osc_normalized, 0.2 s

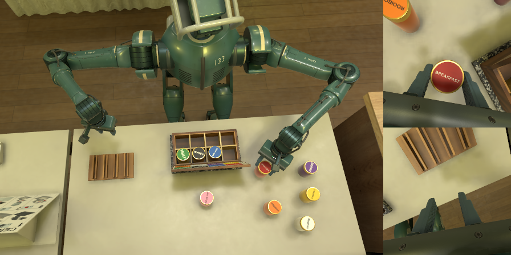R 308 -378 915, 0 0 -100, -22 -98 0, 40. L 473 226 860, 27 -22 -94, -66 -75 -1, 51. Base. Camera 698 -67 1929, -36 2 -93, 5 100 0

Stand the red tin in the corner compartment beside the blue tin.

[0.000, 0.000, 0.000, 0.000, 0.000, 0.000, 0.28, -0.189, -0.098, 0.181, 0.000, 0.012, 0.000, 0.21, 0.000, 0.000, 0.000]
